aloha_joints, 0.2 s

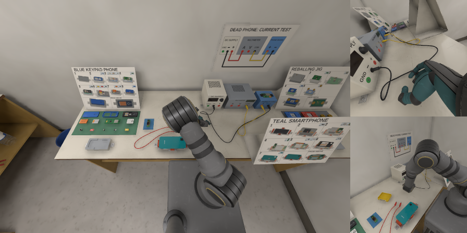R joints -46 48 -29 122 108 -31 59, 473 -41 46, 80 -21 -56, -44 -84 -32, 15, tips 14 20 90, 14 59 92, 6 37 62. Torso joints 575. Base. Camera 12 159 736, 57 0 -82, 0 -100 0
[-0.802, 0.840, -0.508, 2.128, 1.882, -0.538, 1.034, 0.18, 0.014, 0.020, 0.090, 0.014, 0.059, 0.092, 0.006, 0.037, 0.062, 0.575, 0.000, 0.000, 0.000]

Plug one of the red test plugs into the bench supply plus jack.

[-0.783, 0.863, -0.281, 1.921, 2.259, -0.884, 0.828, 0.19, 0.014, 0.020, 0.090, 0.014, 0.059, 0.091, 0.006, 0.037, 0.062, 0.575, 0.000, 0.000, 0.000]
